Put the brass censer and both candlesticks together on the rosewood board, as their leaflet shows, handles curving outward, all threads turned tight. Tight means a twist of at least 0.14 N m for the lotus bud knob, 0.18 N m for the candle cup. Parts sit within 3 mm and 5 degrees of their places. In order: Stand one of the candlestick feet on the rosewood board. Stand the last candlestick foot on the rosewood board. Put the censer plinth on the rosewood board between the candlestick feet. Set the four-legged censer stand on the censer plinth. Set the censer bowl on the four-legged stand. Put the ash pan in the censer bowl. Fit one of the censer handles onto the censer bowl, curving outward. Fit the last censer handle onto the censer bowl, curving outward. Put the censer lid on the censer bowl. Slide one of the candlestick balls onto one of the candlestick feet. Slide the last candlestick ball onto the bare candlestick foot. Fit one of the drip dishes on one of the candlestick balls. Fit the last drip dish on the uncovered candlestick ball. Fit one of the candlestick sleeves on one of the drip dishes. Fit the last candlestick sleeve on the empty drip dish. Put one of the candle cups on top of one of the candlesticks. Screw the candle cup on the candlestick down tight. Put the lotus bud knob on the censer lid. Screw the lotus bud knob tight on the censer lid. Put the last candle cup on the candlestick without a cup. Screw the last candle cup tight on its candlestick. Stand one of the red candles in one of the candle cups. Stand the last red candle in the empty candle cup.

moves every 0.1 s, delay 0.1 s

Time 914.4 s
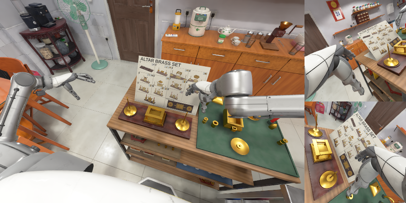C550 R558613343502600499462502593104t509490633i525612635m507612636r489613631e641540276 L410618370544589512445538426104t509510633i525388635m506387635r489387631e373610264

R549500496498482500500
R549499496498481500500
R549499496499481500500
R550499496499482499500
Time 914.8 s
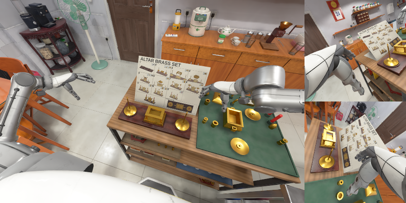C550 R579614342503600498438503578104t509490633i525612635m507612636r489613631e647528262 L409618370544589512445538426104t509510633i525388635m506387635r489387631e373610264

R550499496499482499500
R548499496499482499500
R547503495498481499500
R547509494498481499500
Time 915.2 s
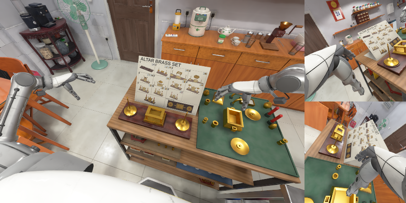C550 R602613341504600500418503557104t509490633i525612635m507612636r489613631e650525254 L410618370544589512445538426104t509510633i525388635m506387635r489387631e373610264

R540518495498483500500
R530526496498487499500
R519532497498492499500e498521512
R510535498499496499500e497519513
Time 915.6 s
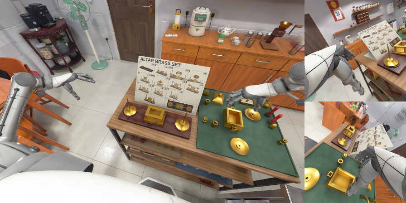C550 R616620339504600499408504538104t509490633i525612635m507612636r489613631e650533255 L409618370544589512445537426104t509510633i525388635m506387635r489387631e372610264

R504533498e497517512
R501525498
R500516498
R500508499
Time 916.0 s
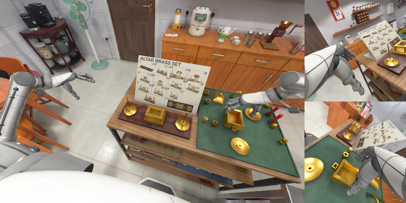C550 R620633339505600498406505535104t509490633i525612635m507612636r489613631e650539258 L409617370544589512445537426104t509510633i525388635m506387635r489387631e372609264

R500503499
hold
hold
hold
hold
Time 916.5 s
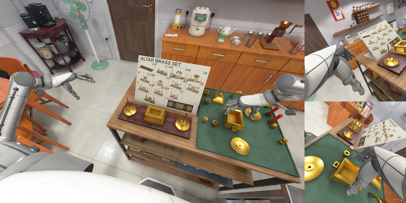C550 R619636339505600498407505535104t509490633i525612635m507612636r489613631e650540259 L409617370544589512445537426104t509510633i525388635m506387635r489387631e372610264

hold
R499507499500499500500
R498516500
R499522500
R500522500
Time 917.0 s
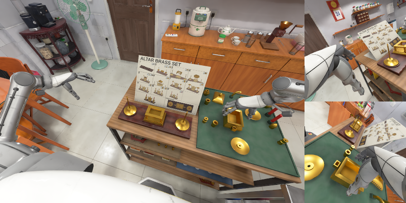C550 R619640339505600498406505534104t509490633i525612635m507612636r489613631e649542260 L409617370544589512445537426104t509510633i525388635m506387635r489387631e372610264

R500520499500500500500
R500515499
R500511498e497507506
R500509499e497505506
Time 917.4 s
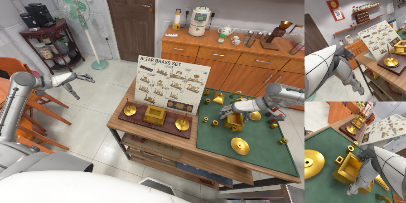C550 R619648339505600498406505534104t509490633i525612635m507612636r489613631e648548262 L409617370544589512445537426104t509510633i525388635m506387635r489387631e372610264

R500506499
R500503498
R500500499
hold
hold
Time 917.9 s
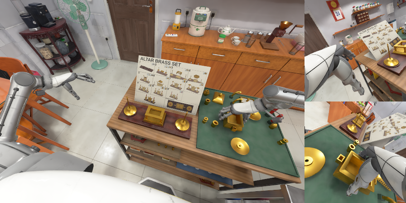C550 R619651339505600498406505534104t509490633i525612635m507612636r489613631e648550263 L409617370544589512445537426104t509510633i525388635m506387635r489387631e372610264

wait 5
Rt501506501i500494501m500497500r500496500
Rt502510501i500491501m500494500r500492500
Rt502512501i500489501m500491500r500490500
Rt500499500i500489500m500490500r500489500
R499499499i500490500m500489500r500489500
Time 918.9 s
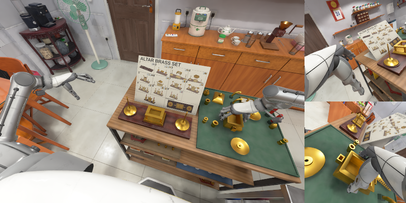C550 R619651339505600498406505534091t510497634i525603636m507606636r489605631e648550263 L409617370544589512445537426104t509510633i525388635m506387635r489387631e372610264

Ri500503500m500489500r500489500
Rt500503501i500501500m500501500r500499500
Rt501523502i500492500m500499499r500499500
Rt502540501i499480500m500494499r500496500
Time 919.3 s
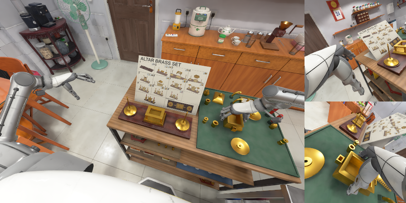C550 R619651339505600498406505534092t509492633i525601636m507598636r489598631e648550263 L410617370544589512445538426104t509510633i525388635m506387635r489387631e373610264

Rt503549497i499474499m499487499r500493500
Rt502545497m499486499r500492501
R499497499t502545496i498472498m500485498r500491501
R499494499t502544496
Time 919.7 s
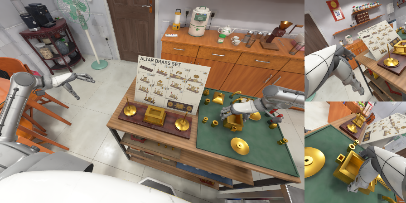C550 R619651339505600498406505534084t510499634i525599635m506600635r489600631e648550263 L409617370544589512445537426104t509510633i525388635m506387635r489387631e372610264

R499489499t502544496r500492500
R500483499t502544496
R500478499t501544496
R500479499t501544496
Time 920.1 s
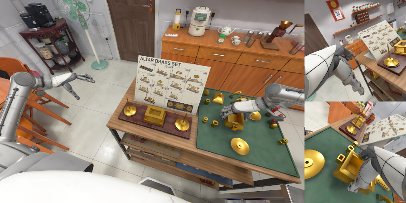C550 R619647339505600498406505534084t510500634i525599635m507600635r489600631e648548262 L409617370544589512445537426104t509510633i525388635m506387635r489387631e372610263

R499480499t501544496
R500485499t501544496
R500490500t501543496
Rt501543496
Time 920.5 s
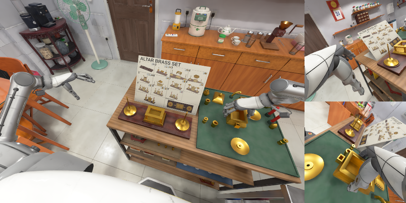C550 R619641339505600498406505534084t510500634i525599635m507600635r489600631e649544260 L409617370544589512445537426104t509510633i525388635m506387635r489387631e372610263

R500496499t501544497m499485499
Rt501544497
Rt500544497
Rt500544496
Rt500544496
Rt500544496
R499491499t500544496e499495503
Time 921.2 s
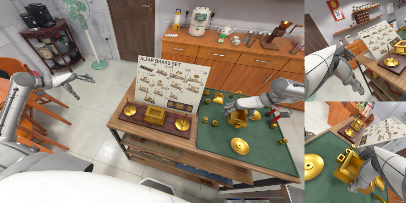C550 R619641339505600498406505534084t510499634i525599635m506600635r489600631e649544260 L409617370544589512445537426104t509510633i525388635m506387635r489387631e372610263

R499480499t500544496e500489499
R500466499t499544496e501482495
R500454498t499544496e502479493
R497446499500501500500t499543496m500485498e501475492
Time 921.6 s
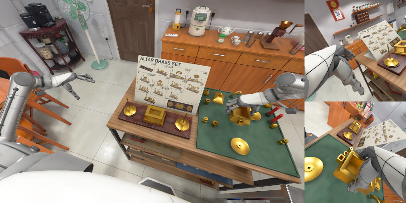C550 R619629339505600498406505534084t510500634i524599635m506600636r489600631e650537258 L409617370544589512444537426104t509510633i525388635m506387635r489387631e372609263

R493444499500503500500t499544496e500473492
R483449500500506500500t499544496e498472493
R470457502500511500500t499543496e496473497
R459470502500515500500t499544496e495477500
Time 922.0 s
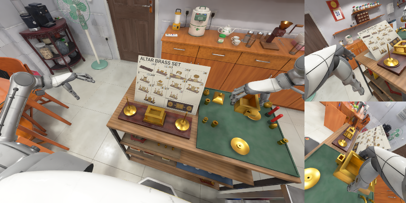C550 R614611340505600498409506541084t510499634i525599635m507600635r489600631e650528254 L409617370544589512444537426104t509510633i525388635m506387635r489387631e372609264

R454483503500518500500t498544496e492480508
R453493503500518500500t498544496e489480513
R453496503501518500500t498544496e487480517
R453497502501518500500t498543496r501492500e486482519
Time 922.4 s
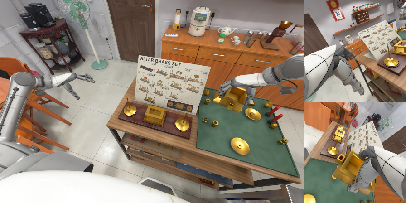C550 R595606342505600495422507563084t510499634i525599635m507599635r489600631e647518256 L409617370544589512445537426104t509510633i525388635m506387635r489387631e372609264

R451496501501518501500t498544496e488494521
R451497500501518501500t498544496
R452497501501518500500t498543496
R453498503501518500500t497543496
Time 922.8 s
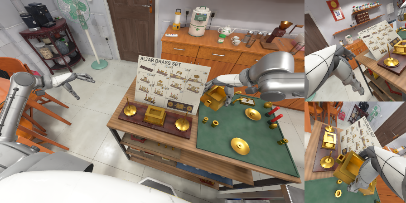C550 R575606343504600494442507581084t510499634i525599635m507599635r489600631e642515264 L410617370544589512445537426104t509510633i525388635m506387635r489387631e372610264

R453497503501518501500t497543496i499472498
R453497502501518501500t497544496
R452497502501518500500t497544496e473514540
R452497502501518500500t497544496e467510542
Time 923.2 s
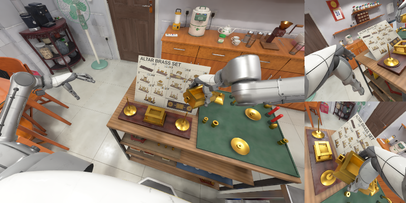C550 R555606344502600493466507594084t510499634i525599635m507599635r490600631e637524278 L409617370544589512444537426104t509510633i525388635m506387635r489387631e372610263

R453497502501518500500t497544496e461507542
R454497502500518500500t497544496e458505540
R454497502500518500500t497543496e451504539
R454497502500518500500t497543496e447501536
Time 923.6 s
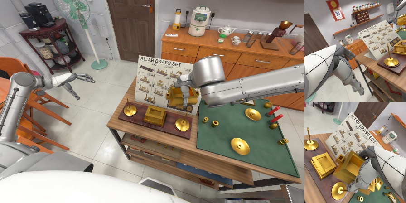C550 R535606346500600493492507599084t510499634i526599635m507599635r490600631e621528295 L410617370544589512445537426104t509510633i525388635m506387635r489387631e373609263

R454498501500518500500t497543496e446501532
R455503501500517500500t497544496e446506528
R458511501501516500500t497543496e445513525
R467520501501513500500t497543496e454518519
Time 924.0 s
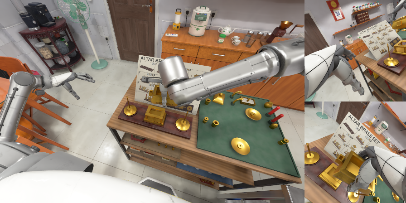C550 R515607348498600493519508598084t510499634i526599635m507599635r490600631e599529309 L410617370544589512445537426104t509510633i525388635m506387635r489387631e373609263

R478527500500509500500t497544496e465522513
R488531499500505500500t497544496e478523508
R495531498501502500500t497544496e487525505 Le500500502
R499528498t497543496e494522503
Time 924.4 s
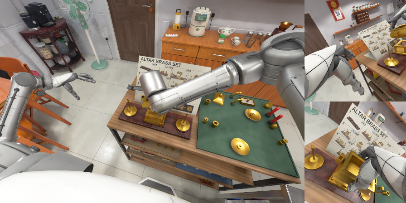C550 R506621348497600493531508595084t510499634i526599635m507599635r490600631e585539315 L410618369544589512445537426104t509510633i525388635m506387635r489387631e373610263

R501521498t497543496e496517501 Le500501503
R501512499500500500500t497543496e497510501
R501504498t497543496m500486499e498505500 Le501501503
R501499498t496543496e499502500 Le501500502
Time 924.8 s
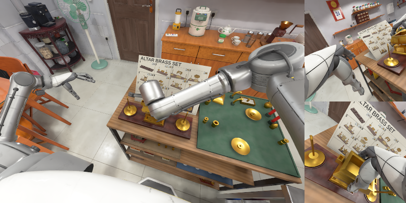C550 R506629348498600493531507595084t510499634i526599635m507599635r490600631e583545316 L410617369544589512445537426104t509510633i525388635m506387635r489387631e373609263

Rt496543496e499500500 Le501499503
Rt496543496
Rt496543496
R501497499t496543496
Rt496543496
Rt496543496
Rt496543496
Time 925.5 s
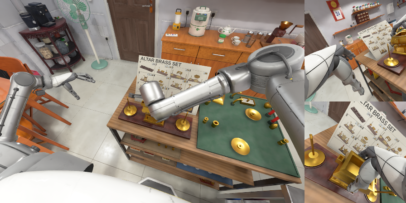C550 R506630348497600493531507595084t510499634i526599635m508599636r490600631e583547316 L410617369544589512445537426104t509510633i525388635m506387635r489387631e373610263

Rt496543496
Rt496543496
Rt496543496
R501496498t496543496
Rt496543496
Rt496543496
Rt496543496
Rt496543496
Rt496543496
R502499498501500501500t496543496
R503501498501501502500t496543496
R503502498t496543496
R502502499t496543496
